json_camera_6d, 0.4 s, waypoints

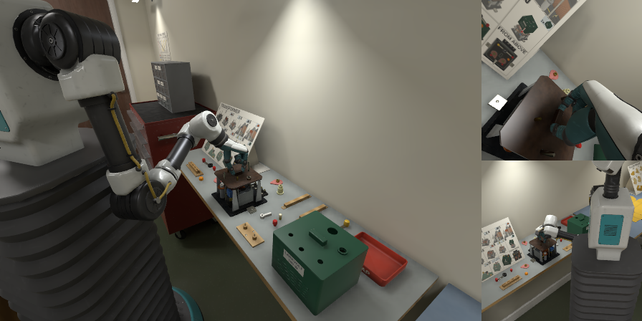R -11 38 841, 12 95 30, 86 -26 45, 14, tips 16 27 124, 16 67 125, 7 45 63, -10 43 56, -22 42 51. Base. Camera 1333, -3 -90 -44
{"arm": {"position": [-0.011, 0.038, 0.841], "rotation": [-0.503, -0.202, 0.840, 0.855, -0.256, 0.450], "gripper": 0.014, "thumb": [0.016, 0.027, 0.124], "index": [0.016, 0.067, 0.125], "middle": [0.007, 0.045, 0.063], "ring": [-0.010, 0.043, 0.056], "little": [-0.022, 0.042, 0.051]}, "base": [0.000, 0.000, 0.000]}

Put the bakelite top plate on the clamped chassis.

{"arm": {"position": [-0.011, 0.046, 0.845], "rotation": [-0.503, -0.202, 0.840, 0.855, -0.257, 0.450], "gripper": 0.000, "thumb": [0.019, 0.066, 0.106], "index": [0.022, 0.029, 0.106], "middle": [0.007, 0.045, 0.063], "ring": [-0.010, 0.043, 0.055], "little": [-0.021, 0.041, 0.052]}, "base": [0.000, 0.000, 0.000]}
